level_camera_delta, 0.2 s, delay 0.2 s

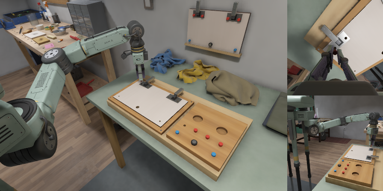R -61 467 765, -1 100 0, 1 0 -100, 12. Base. Camera 571, -6 62 79, 100 10 0

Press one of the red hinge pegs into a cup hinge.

R500518499500500500495
